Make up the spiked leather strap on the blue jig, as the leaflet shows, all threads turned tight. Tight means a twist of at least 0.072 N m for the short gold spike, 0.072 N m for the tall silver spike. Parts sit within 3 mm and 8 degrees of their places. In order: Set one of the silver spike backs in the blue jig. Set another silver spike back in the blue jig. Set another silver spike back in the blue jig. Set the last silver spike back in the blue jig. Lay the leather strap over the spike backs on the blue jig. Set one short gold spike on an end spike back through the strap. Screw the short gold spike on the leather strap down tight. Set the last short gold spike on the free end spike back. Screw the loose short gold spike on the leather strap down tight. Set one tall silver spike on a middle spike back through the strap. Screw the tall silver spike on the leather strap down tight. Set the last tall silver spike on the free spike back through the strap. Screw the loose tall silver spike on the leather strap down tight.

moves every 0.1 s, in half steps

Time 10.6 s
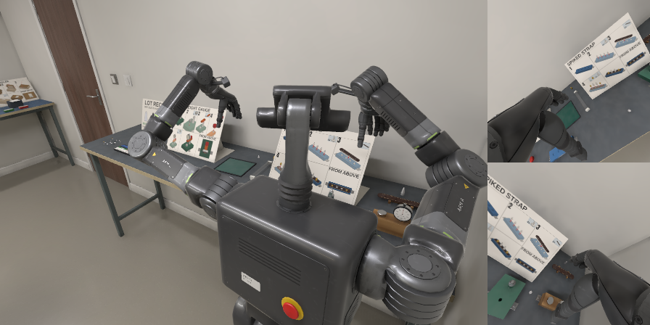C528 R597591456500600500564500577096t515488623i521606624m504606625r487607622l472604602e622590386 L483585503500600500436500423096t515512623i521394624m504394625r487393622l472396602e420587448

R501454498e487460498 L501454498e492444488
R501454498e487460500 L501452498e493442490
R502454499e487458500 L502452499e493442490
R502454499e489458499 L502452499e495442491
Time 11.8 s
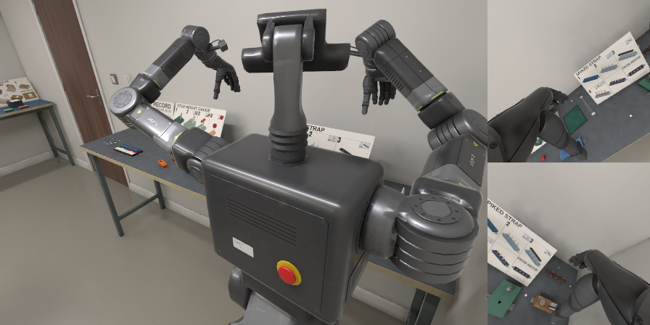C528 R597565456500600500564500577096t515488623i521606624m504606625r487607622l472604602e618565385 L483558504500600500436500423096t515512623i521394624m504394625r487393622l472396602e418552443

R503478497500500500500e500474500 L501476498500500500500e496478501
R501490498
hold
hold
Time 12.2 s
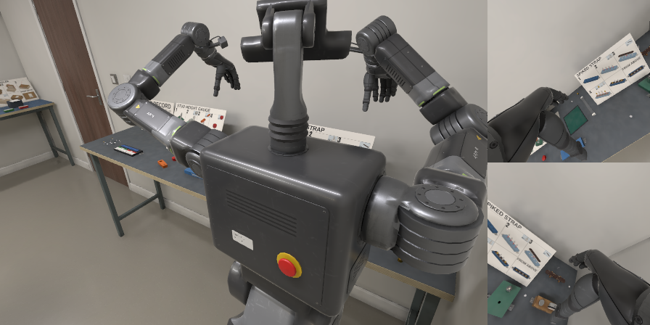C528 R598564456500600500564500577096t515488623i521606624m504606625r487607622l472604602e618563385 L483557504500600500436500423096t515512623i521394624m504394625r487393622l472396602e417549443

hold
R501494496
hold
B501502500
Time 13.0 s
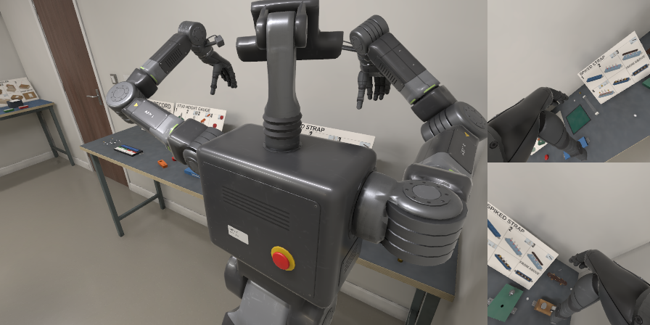C528 R594563463500600500564500577096t515488623i521606624m504606625r487607622l472604602e615562391 L479556510500600500436500423096t515512623i521394624m504394625r487393622l472396602e414550448

B514537503
B516542504
B519548504
B520551505
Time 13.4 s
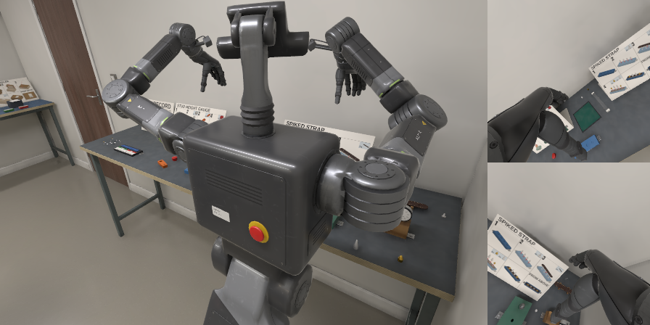C528 R582563482500600500563500578096t515488623i521606624m504606625r487607622l472604602e605562409 L467556527500600500437500422096t515512623i521394624m504394625r487393622l472396602e404550463

B521554505
B522556506
B522557506
B522557506
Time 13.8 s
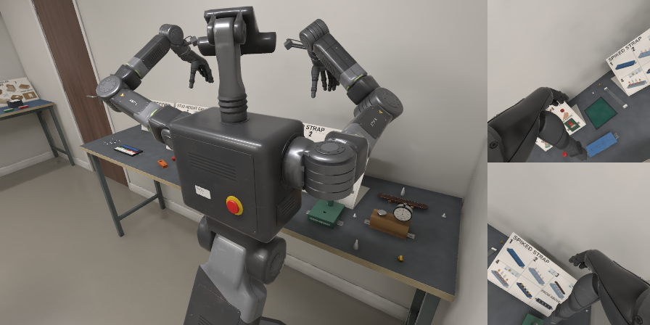C528 R568563506500600500561500579096t515488623i521606624m504606625r487607622l472604602e592562432 L452557549500600500439500421096t515512623i521394624m504394625r487393622l472396602e390549483

B522556505
B521554505
B520550505
B518546504
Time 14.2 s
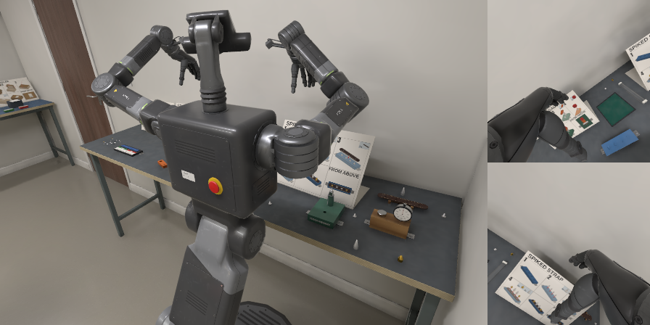C528 R554563528500600500560500580096t515488623i521606624m504606625r487607622l472604602e579562454 L437557569500600500440500420096t515512623i521394624m504394625r487393622l472396602e376549503

B516541504
B514535503
B511528503
B508522502
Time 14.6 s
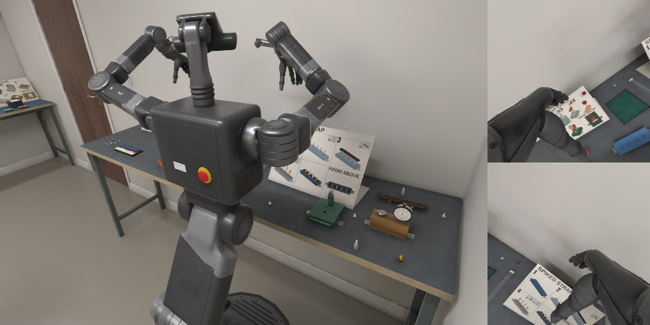C528 R545563541500600500559500580096t515488623i521606624m504606625r487607622l472604602e570562469 L428557582500600500441500420096t515512623i521394624m504394625r487393622l472396602e366549516

B505514502
B503507501
hold
hold
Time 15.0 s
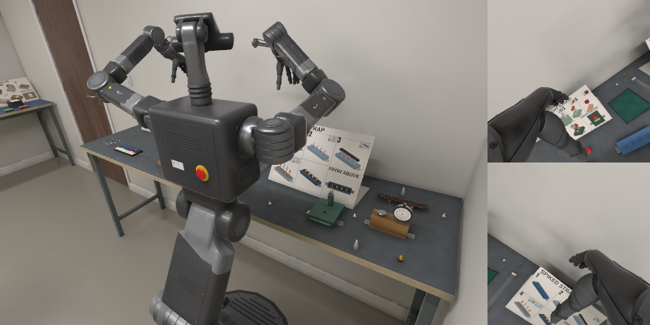C528 R543563543500600500559500581096t515488623i521606624m504606625r487607622l472604602e568562473 L426556584500600500441500419096t515512623i521394624m504394625r487393622l472396602e364549519

hold
hold
hold
hold
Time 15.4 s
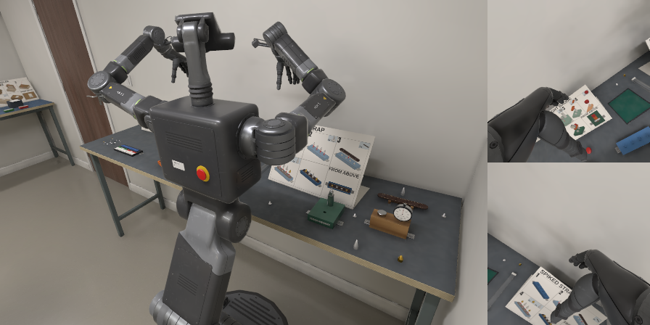C528 R543563544500600500559500581096t515488623i521606624m504606625r487607622l472604602e567562474 L426556584500600500441500419096t515512623i521394624m504394625r487393622l472396602e364549519

L500504498
L500518500498498498500
L499538504495494495500e496538509
L500558510490492494500e498558517
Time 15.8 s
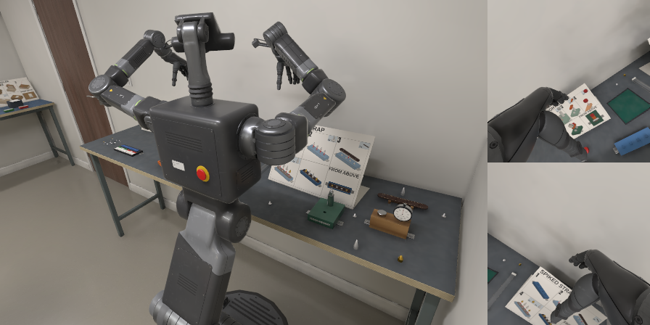C528 R543563543500600500559500581096t515488623i521606624m504606625r487607622l472604602e567562473 L426562585502600497443499418096t515512623i521394624m504394625r487393622l472396602e363553520

L507576513488494494500e501568520
L524590513488496494500e510582533
L549598509488500494500e523588536
R503498495 L579596503488504494500e538592549
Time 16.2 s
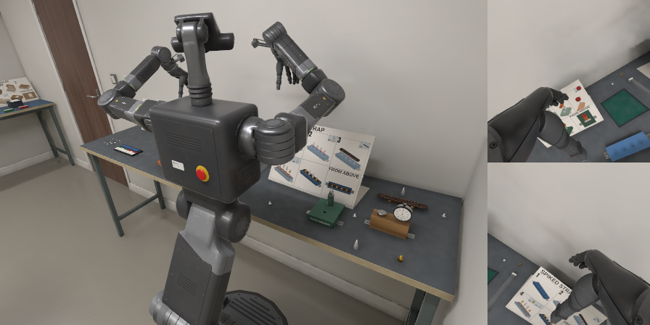C528 R543563543500600500559500581096t515488623i521606624m504606625r487607622l472604602e567562474 L431580587507599489444495417096t515512623i521394624m504394625r487393622l472396602e365568525

L606592496491508496500e553588553
L631576489496514499500e574576563
L645560477500518502500e584564561
L652540465505520503500e594546561
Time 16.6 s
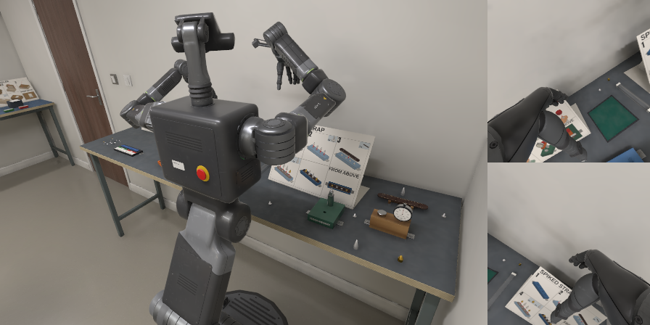C528 R543563543500600500559500581096t515488623i521606624m504606625r487607622l472604602e568562473 L457594585506599486436493423096t515512623i521394624m504394625r487393622l472396602e378583537

L652524455509522502500e594528554
L641510451513522503500e589510547
L626498449517522502500e585502540
L604492452517518502500e577498532
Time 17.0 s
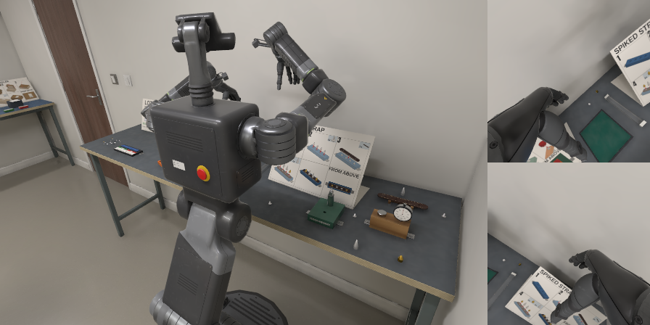C528 R543563543500600500559500581096t515488623i521606624m504606625r487607622l472604602e568562473 L483597577501600494426497433096t515512623i521394624m504394625r487393622l472396602e397587548

L580490457513514501500e561494523
L556490467511510502500e540490515
L530492479
hold
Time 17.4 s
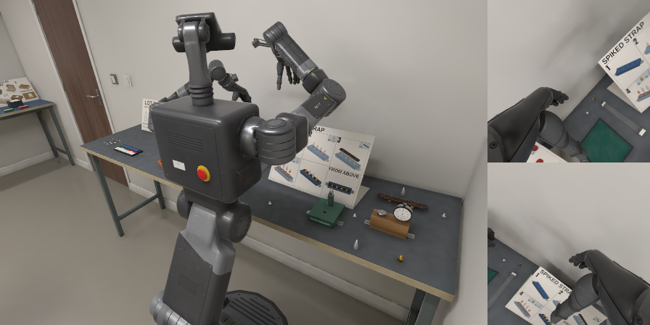C528 R543563543500600500559500581096t515488623i521606624m504606625r487607622l472604602e567562474 L493595573500600500422500437096t515512623i521394624m504394625r487393622l472396602e406585551

L503498495
L502498498
hold
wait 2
L499496496
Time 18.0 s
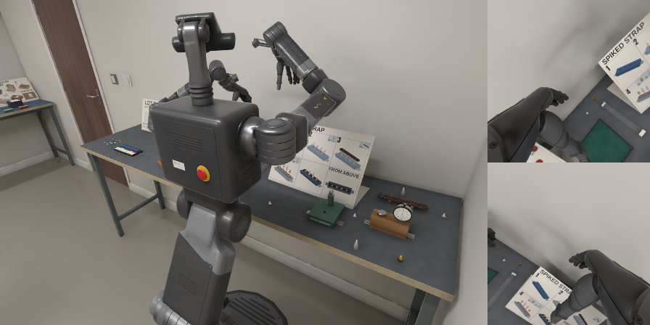C528 R543563543500600500559500581096t515488623i521606624m504606625r487607622l472604602e567562474 L493596573500600500422500437096t515512623i521394624m504394625r487393622l472396602e406585552

L501494494
hold
hold
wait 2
Li499500500m500508500r500503501
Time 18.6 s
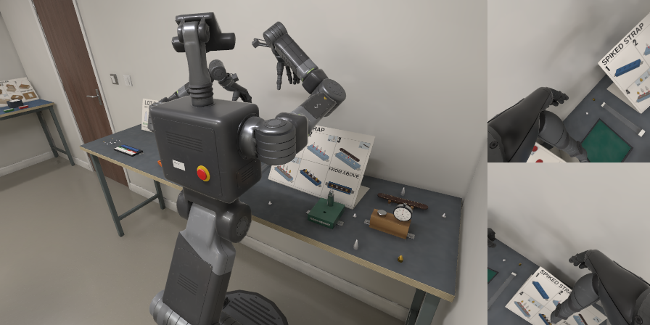C528 R543563543500600500559500581096t515488623i521606624m504606625r487607622l472604602e567562474 L493595572500600500422500437096t515512623i521394624m504394625r487393622l472396602e406585552

Li497500500m500530494r500525500l501510505
Li495500500m501553474r501555484l504540505
Li495500500m502551453r502558458l507562483
Lm502529458r502537446l506551456
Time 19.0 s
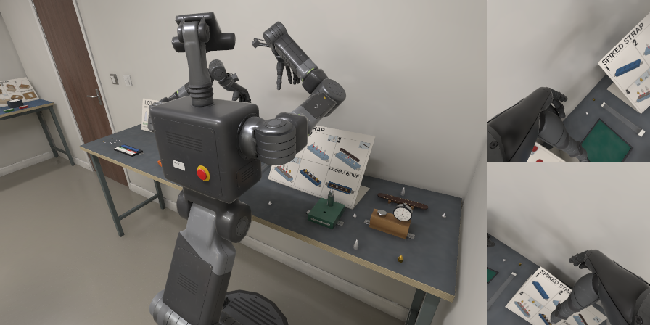C528 R543563543500600500559500581096t515488623i521606624m504606625r487607622l472604602e567562474 L493595572500600500422500437076t515512623i516395624m505448599r488448604l476438606e406585552

Lm501509476r501512463l503523457
Lm500501492r501501485l500502474
Lm500500498r501500496l500500494
Ll501500498
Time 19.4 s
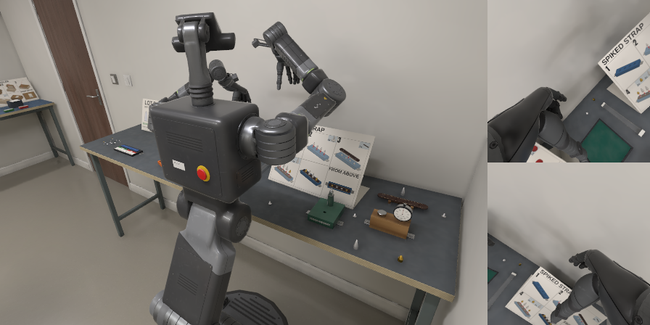C528 R543563543500600500559500581096t515488623i521606624m504606625r487607622l472604602e567562474 L493595572500600500422500437072t515512623i515395624m506456575r490460567l478462562e406585552

Lr500500499l501500498
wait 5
R503500495 L502500498i500502501
R515508484500498500500e519502485 L505516505t500494502i500512502
R528518471500496500500e543504464 L514536515502496500500t500489501i500517501
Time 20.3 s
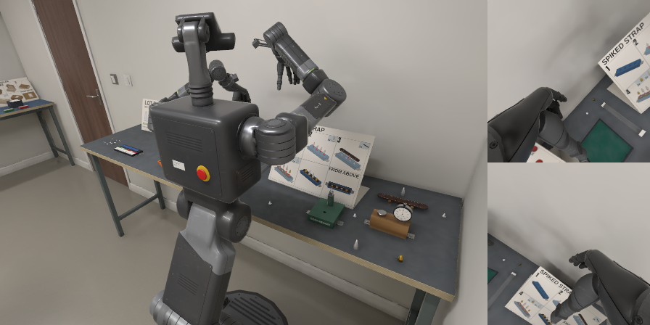C528 R544564543500600500559500581096t515488623i521606624m504606625r487607622l472604602e569563473 L494596573500600500422500437069t515511623i515399625m506456575r490460566l479461560e406586551

R549532454500492500500e566502440 L525562529502492500500t500489501
R564542440500490500500e581502416 L534578539500490500500t500489500i500510500
R573548432500490500500e586498398 L538586549500490500500t500489500i500511500
R572550430500490502500e577494390 L541588552500490500500t500488500i500513500
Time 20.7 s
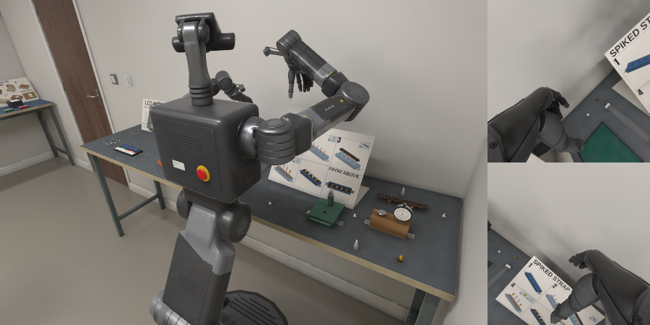C528 R555572533501600500554499584096t515488623i521606624m504606625r487607622l472604602e583563458 L499610581500600500426500433045t515496625i515417625m506456575r490460566l479461560e409591551

R570550431500490502500e564508395 L537592553502488500500t500489500i500512500
R569550433498490500500 L534592550502488500500t500490500i500512500
R569550433500488500500 L533592548502488500500t500490500i500512500
R569550435500488500500 L533594544502488500500t500491500i500505500
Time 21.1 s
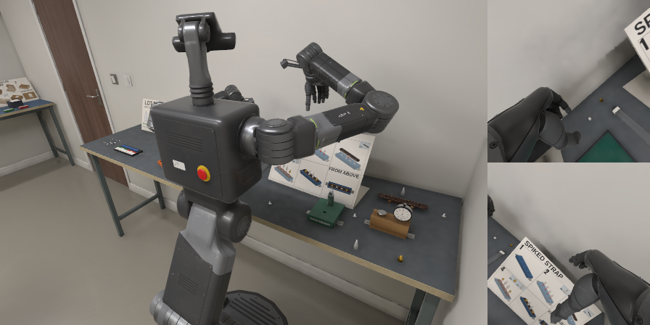C528 R569582521501600500548500588096t515488623i521606624m504606625r487607622l472604602e595567438 L506628591500600499431499427024t515483625i515432625m506456575r490460566l479461560e416598550

R571550433500490500500 L529598538502488500500t500490500i500505500
R571550433500490500500 L524602533502488500500t500495500i500501500
R569550433500490500500 L518604527502490500500t500493498i501511497m500500499r500500499l500499499
R567548435500490500500 L513602520502490500500t500498500i500501500m500500499r499500500
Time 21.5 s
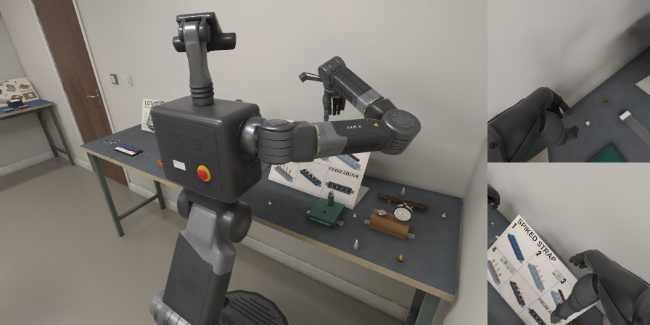C528 R583592508500600500542499591096t515488623i521606624m504606625r487607622l472604602e600575419 L511648598500600500437500422012t515474624i516438625m506456574r490460566l479461560e423606548

R559542443498490500500 L507594511502490500500t500497500i500502500r499500500
R547532456500492500500 L503576505t501487497i502509497m500500498r500500499l500500499
R530520471 L500548502502496498500t500499500i500498500m500500501r500500501l500500501
R516512482500498500500 L498528500t499501500i499495501m500500501
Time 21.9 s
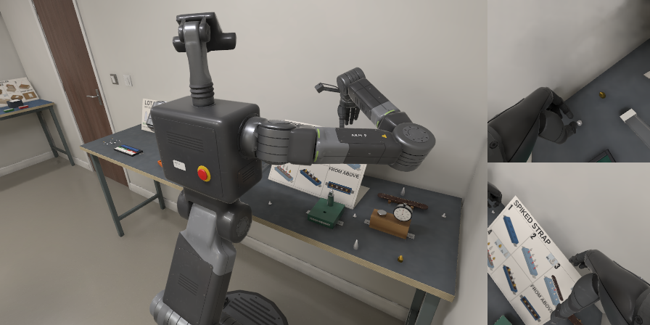C528 R593599500500600500537500593096t515488623i521606624m504606625r487607622l472604602e600579405 L512664600500600500440500420000t516465623i517445623m506456573r490460565l479461559e427612545

L498510498r500500501
R500500498 L498504498t500501501
hold
hold
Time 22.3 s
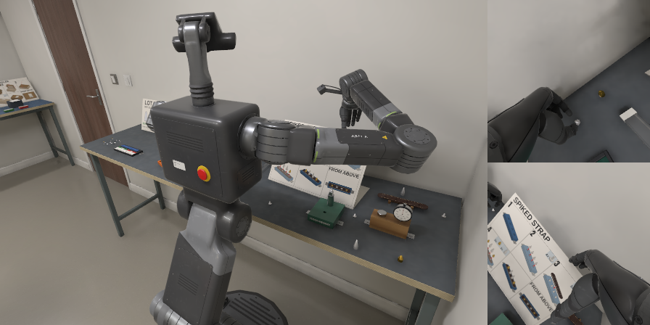C528 R594600499500600500536500593096t515488623i521606624m504606625r487607622l472604602e600579403 L512666600500600500441500419008t515470624i515437625m506456574r490460566l478461560e427613544

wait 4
R498496498
R497494497 L496498501
hold
hold
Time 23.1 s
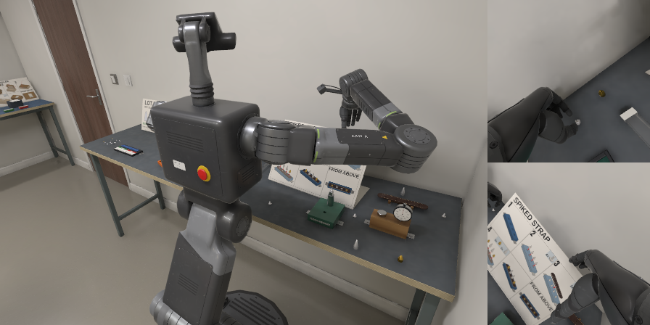C528 R594600499500600500536500593096t515488623i521606624m504606625r487607622l472604602e600579403 L512666600500600500441500419008t515469625i515437625m506456574r490460566l478461560e427613544

R498498498
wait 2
L498508500
L498518500e506500501
L500524500
